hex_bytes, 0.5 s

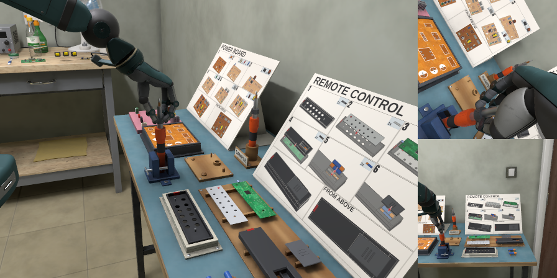R -112 271 746, 11 98 -14, 82 0 57, 9, tips 10 34 123, 25 58 125, 4 57 125. Base. Camera 431, 1 40 92, 100 -2 0

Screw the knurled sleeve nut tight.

7F37FB80584AA24B1EFFF8137F48007FA7E97F38008008008018007FD
